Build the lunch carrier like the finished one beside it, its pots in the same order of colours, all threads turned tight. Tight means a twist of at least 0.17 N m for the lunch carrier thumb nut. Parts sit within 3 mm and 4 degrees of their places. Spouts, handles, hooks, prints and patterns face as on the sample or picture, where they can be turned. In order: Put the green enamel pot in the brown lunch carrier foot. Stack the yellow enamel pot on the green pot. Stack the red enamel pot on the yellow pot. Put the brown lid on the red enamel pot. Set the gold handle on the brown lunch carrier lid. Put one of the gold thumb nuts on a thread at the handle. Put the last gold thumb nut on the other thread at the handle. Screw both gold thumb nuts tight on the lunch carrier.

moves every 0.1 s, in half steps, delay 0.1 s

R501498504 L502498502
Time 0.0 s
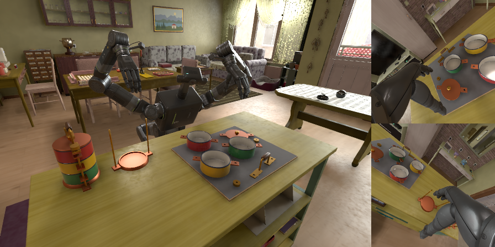C525 R438557462500600500555500417096t515488623i521606624m504606625r487607622l472604602e378563511 L558568477500600500445500583096t515512623i521394624m504394625r487393622l472396602e587559551

R499492506 L499490504
R497478507498500500500e493486495 L497476507498500500500e500498488
R496462509e485468493 L494458511e501488484
R496450511498500498500e482450499 L494446511498500498500e497474485
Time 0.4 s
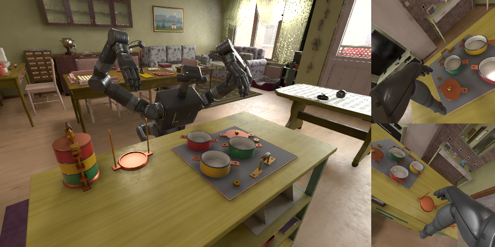C525 R438554462500600500555499417096t515488623i521606624m504606625r487607622l472604602e378562510 L557564478500600500445500583096t515512623i521394624m504394625r487393622l472396602e587559550

R496444509498500500500e487440502 L499442508498500498500e490468488
R499442504e491438502 L501444504e488468490
R502450500e491442502 L502452500e489468494
R502456500e489446504 L502458500e490466498
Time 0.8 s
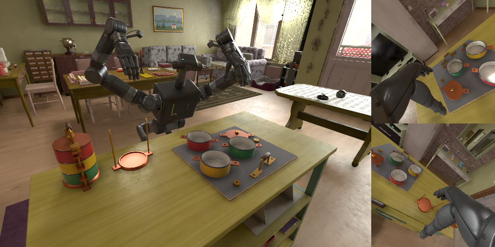C525 R437543464501600498555498417096t515488623i521606624m504606625r487607622l472604602e375551511 L556552479501600499445502583096t515512623i521394624m504394625r487393622l472396602e585552548

R502456502e489446506 L502458502e489466502
R502456502e491446504 L502458502e489466502
R502456502e491446504 L502458502e490468500
R502456500e491446504 L502458500e488468498
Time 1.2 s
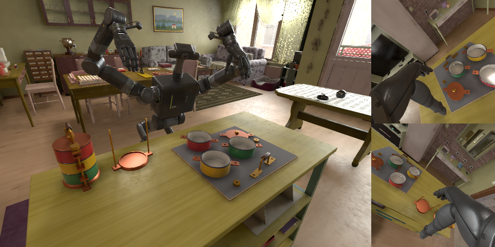C525 R437534464501600499555499417096t515488623i521606624m504606625r487607622l472604602e373539512 L557544479501600499445502583096t515512623i521394624m504394625r487393622l472396602e582545548

R504458501e491446504 L502460500e488468498
R504458499500500500500e493446503 L504460499e488470498
R504460499e494446501 L504462499502500502500e487472495
R505464497502500500500e492450500 L504468499e489478494
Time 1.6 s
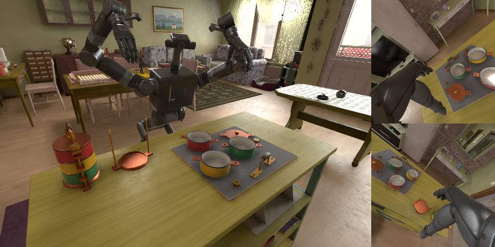C525 R438525463500600499555499417096t515488623i521606624m504606625r487607622l472604602e371528513 L557535479501600499445502583096t515512623i521394624m504394625r487393622l472396602e580538548

R505476497e490460498 L502480498e491486492
R505490497e495480495 L505494497e496500491
Re499496494 Le498506491
hold
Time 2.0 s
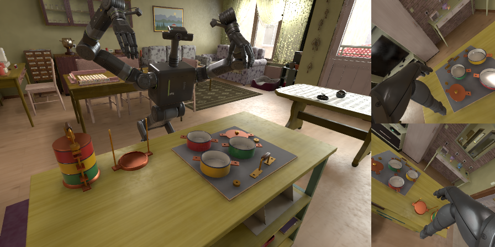C525 R438522462500600500555500417096t515488623i521606624m504606625r487607622l472604602e370520513 L557533478500600500445500583096t515512623i521394624m504394625r487393622l472396602e578536547

L501494504500500500500
hold
hold
B500498499
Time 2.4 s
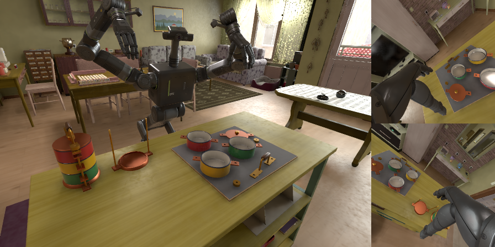C525 R438522462500600500555500417096t515488623i521606624m504606625r487607622l472604602e370520512 L558533477500600500445500583096t515512623i521394624m504394625r487393622l472396602e578536546

B502492496
B505482491
B507472486
B509462481
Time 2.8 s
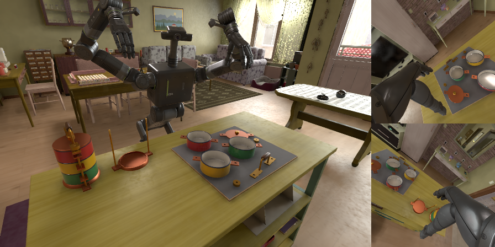C525 R434521460500600500554500416096t515488623i521606624m504606625r487607622l472604602e366520511 L553533473500600500446500584096t515512623i521394624m504394625r487393622l472396602e575536542

B512453478
B513447475
B513444473
B514442471
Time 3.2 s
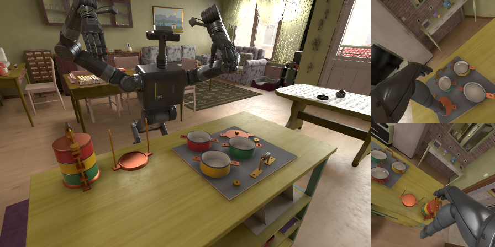C525 R410522445500600500548500412096t515488623i521606624m504606625r487607622l472604602e348520503 L530533450500600500452500588096t515512623i521394624m504394625r487393622l472396602e559536521

B514441470
B513443472
B513446474
B512452477
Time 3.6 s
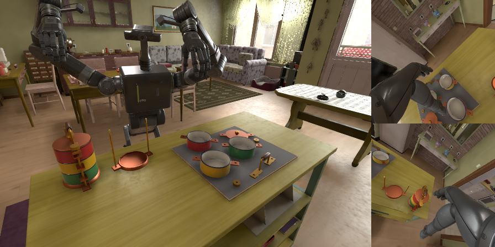C525 R379522432500600500540500408096t515488623i521606624m504606625r487607622l472604602e324520495 L500533427500600500460500592096t515512623i521394624m504394625r487393622l472396602e535536494

B510459480
B508468484
B506478489
B503489494
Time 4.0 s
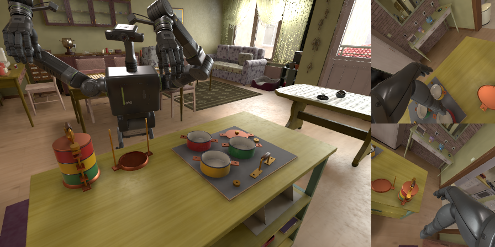C525 R359522425501600500535500406096t515488623i521606624m504606625r487607622l472604602e306520491 L479532413500600500466500594096t515512623i521394624m504394625r487393622l472396602e517536477

hold
hold
hold
hold
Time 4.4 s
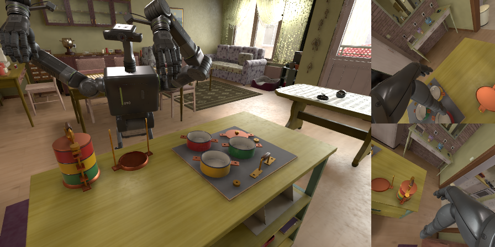C525 R359521425500600500534500406096t515488623i521606624m504606625r487607622l472604602e303519490 L478532412500600500466500594096t515512623i521394624m504394625r487393622l472396602e514536474

hold
hold
hold
hold
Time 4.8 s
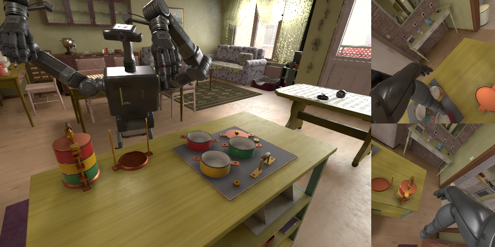C525 R357522424500600500534500406096t515488623i521606624m504606625r487607622l472604602e303520490 L477533411500600500466500594096t515512623i521394624m504394625r487393622l472396602e513536473

hold
hold
hold
Lt500503499i500496498m500498499
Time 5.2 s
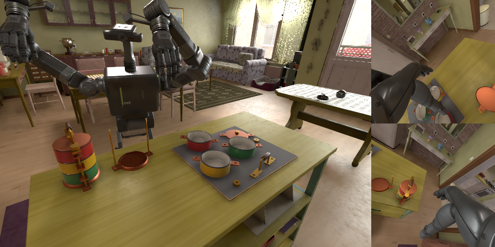C525 R358522425500600500534500406096t515488623i521606624m504606625r487607622l472604602e303520490 L477533412500600500466500594096t515512623i521394624m504394625r487393622l472396602e514536474

Lt500511495i500486493m500492496r500495498l500498499
Lt500518489i500481488m500485491r500489494l499493495
Lt500519487i500480487m500485489r500481487l498485488
Lt502514488i500487488m500485488l498484485
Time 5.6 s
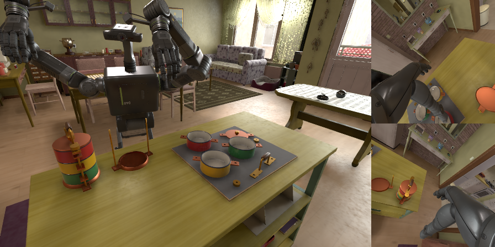C525 R358522425500600500534500406096t515488623i521606624m504606625r487607622l472604602e303520490 L477533412500600500466500594096t515526616i521380617m504383619r487385618l472392600e514536474

Lm500489491r500492493
Lt501503497i500497496r500493494l500495494
Lt498501499m500498498l500497496
Ll499497496
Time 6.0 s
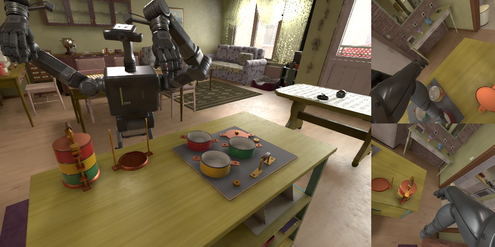C525 R358522425500600500534500406096t515488623i521606624m504606625r487607622l472604602e303520490 L477533412500600500466500594096t517536607i521370607m504370608r487371606l471380589e514536474

R499498504 Lr500499499
R493500503500502498500
R485504503500504498500 Ll499497496
R475506503499504496500e486518510
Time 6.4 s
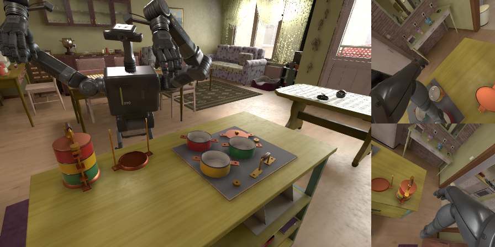C525 R357522425501600500533500406096t515488623i521606624m504606625r487607622l472604602e303520490 L477533412500600500466500594096t515537607i521370607m504370608r487369605l471379589e514536474

R469510504499506496500e483522515 Ll499497496
R462514505499508494500e479530516 Ll499497496
R458520506501508492500e475536514
R455526504501506492500e473544511 Ll499497496
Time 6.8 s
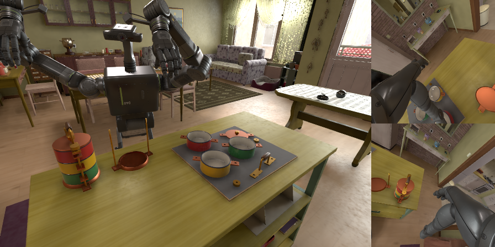C525 R350525425505600500529498404096t515488623i521606624m504606625r487607622l472604602e299525493 L477532412500600500466500594096t515537607i521370607m504370608r487369605l470378588e514536474

R453530503501506492500e473548511 Ll499497496
R455536502502506490500e472554507
R461542501502506488500e473560503 Ll499497496
R468548498504504491500e476562498
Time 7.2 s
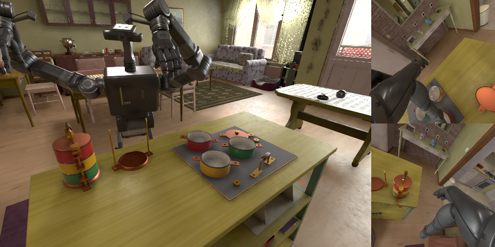C525 R340532425513599501525497403096t515488623i521606624m504606625r487607622l472604602e293535495 L477532412500600500466500594096t515537607i521370607m504370608r487369605l470378587e514536474

R474550495504500491500e479564490
R485550493504496491500e483562485
R496552491503494493500e486562477
R507550487503492494500e489560470
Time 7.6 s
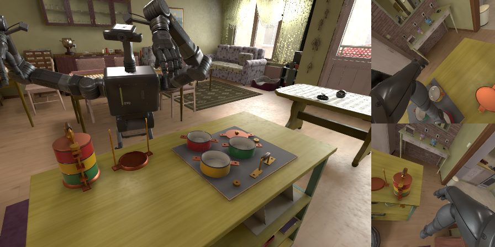C525 R336543424520598503525498403096t515488623i521606624m504606625r487607622l472604602e289549493 L477532412500600500466500594096t515537607i521370607m504370608r487369605l470377586e514536474

R517546485503490496500e495554462
R527540485502488498500e500546455
R535536486500486500500e503546452
R541530487499484504500e505538452
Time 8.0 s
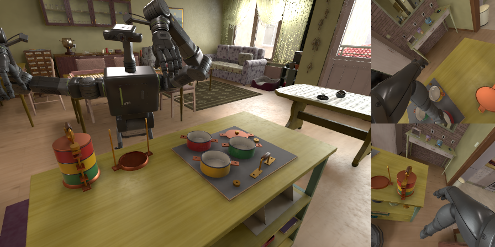C525 R340553420522597507532499405096t515488623i521606624m504606625r487607622l472604602e288560486 L477533412500600500466500594096t515537607i521370607m504370608r487369605l470377586e514537474

R545524488497484506500e509524453
R549518489497484507500e511514451
R550512491496484509500e513508454
R548506495496486509500e514502456
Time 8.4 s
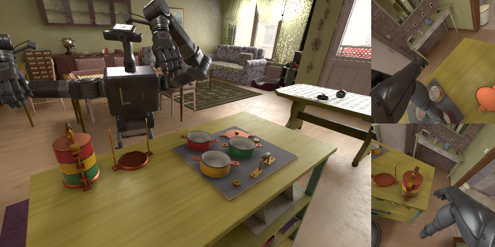C525 R349558417517598507543499410096t515488623i521606624m504606625r487607622l472604602e289566475 L477533412500600500466500594096t515537607i521370607m504370608r487369605l470377586e514536474

R543504498494486511500e515498462
R541500499494488511500e515496464
R536498501494490511500e514492470
R533498500494492511500
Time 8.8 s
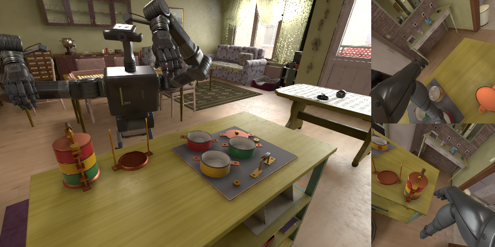C525 R357560416509599505551500414096t515488623i521606624m504606625r487607622l472604602e293565467 L477532412500600500466500594096t515537607i521370607m504370608r487369605l470377586e514536474

R526496501494492511500
R522496502494494509500
R518496503495496507500
R513496505497496504500
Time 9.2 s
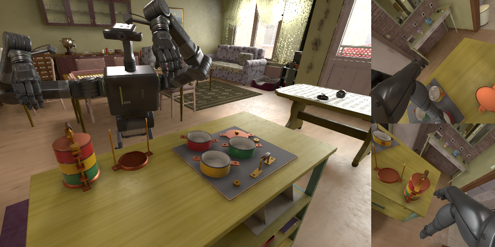C525 R362560416502600501555500417096t515488623i521606624m504606625r487607622l472604602e296564460 L477533412500600500466500594096t515537607i521370607m504370608r487369605l470377585e514536474

R507496503498498502500
Re497490504
Re496488509
Re495490507
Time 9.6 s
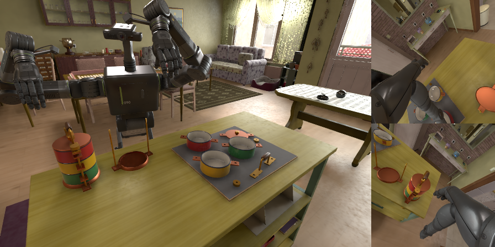C525 R363559416500600500556500417096t515488623i521606624m504606625r487607622l472604602e297564459 L477532412500600500466500594096t515537607i521370607m504370608r487369605l470376585e514536474

Re497492506
Re497492506
Re497492506
Re497492506
R501496504
R503494507
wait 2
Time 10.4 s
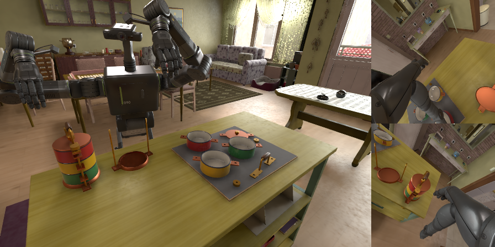C525 R363559416501600500556500417096t515488623i521606624m504606625r487607622l472604602e297563459 L477532412500600500466500594096t515537607i521370607m504370608r487369605l470376585e514536474

hold
L511506506500502500500t500496504i500505504m500504504r500505504l501503503e513500508
L523516508500506500500t500496502i500502501m500501500e532502522
R502498502 L544532514500510500500t500487508i500507504m500504502e556512537
